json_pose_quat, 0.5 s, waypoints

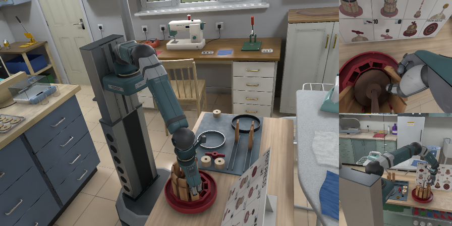R 587 -266 930, -49 35 -80, 65 -47 -60, 16, tips 15 36 125, 23 66 93, 5 69 99. Base. Camera 1039 -834 1699, -57 63 -53, 79 59 -14
{"arm": {"position": [0.587, -0.266, 0.930], "rotation": [0.281, -0.845, -0.432, 0.144], "gripper": 0.016, "thumb": [0.015, 0.036, 0.125], "index": [0.023, 0.066, 0.093], "middle": [0.005, 0.069, 0.099]}, "base": [0.000, 0.000, 0.000]}

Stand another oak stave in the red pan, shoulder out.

{"arm": {"position": [0.607, -0.231, 0.975], "rotation": [0.292, -0.876, -0.364, 0.123], "thumb": [0.015, 0.037, 0.125], "middle": [0.005, 0.068, 0.099]}}
